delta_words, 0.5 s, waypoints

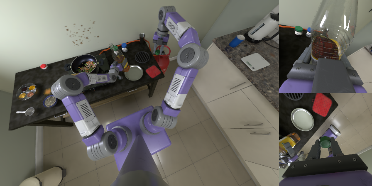R 135 527 540, -5 99 -15, 96 0 -28, 36. L -157 651 566, 27 24 93, 93 -31 -19, 76. Camera 917, 0 93 37, 100 0 0

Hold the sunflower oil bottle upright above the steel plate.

R near 1 close 7 L right 73 down 48 away 16 tipaway 3 tipleft 15 close 6
